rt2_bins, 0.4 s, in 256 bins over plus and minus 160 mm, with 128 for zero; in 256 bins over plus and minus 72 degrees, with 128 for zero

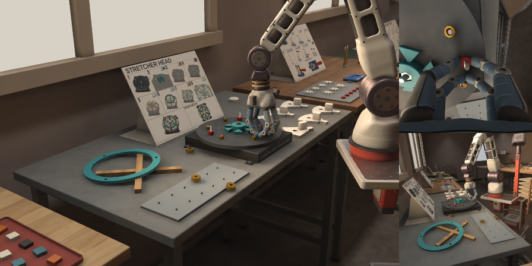R 667 -11 66, -6 6 -100, -75 66 8, 16, tips 18 -15 146, 18 17 146, -18 6 144, -18 -7 143. Base. Camera 771 1427 584, 7 -94 -34, -100 -7 -2

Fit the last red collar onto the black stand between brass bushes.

0 128 128 128 128 128 128 217 128 124 129 128 133 129 128 131 129 128 126 128 128 128 128
